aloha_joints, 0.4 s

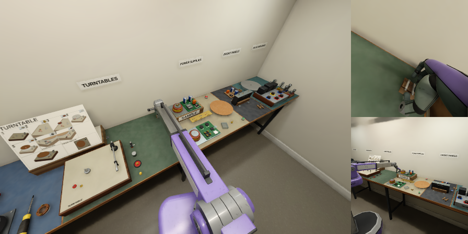R joints -13 81 281 -3 -51 7, 868 192 21, -12 -1 -99, 98 13 -12, 22, tips 16 20 105, 16 76 105, 6 37 87, -9 32 79, -18 32 71. Torso joints 674. Base. Camera 36 158 836, 69 -12 -72, -17 -99 0
[-0.221, 1.414, 0.281, -0.056, -0.891, 0.117, 0.23, 0.016, 0.020, 0.105, 0.016, 0.076, 0.105, 0.006, 0.037, 0.087, -0.009, 0.032, 0.079, -0.018, 0.032, 0.071, 0.674, 0.000, 0.000, 0.000]

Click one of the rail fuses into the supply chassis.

[-0.217, 1.394, 0.287, -0.051, -0.872, 0.100, 0.23, 0.016, 0.019, 0.105, 0.016, 0.076, 0.105, 0.006, 0.037, 0.087, -0.008, 0.031, 0.078, -0.017, 0.032, 0.071, 0.674, 0.000, 0.000, 0.000]
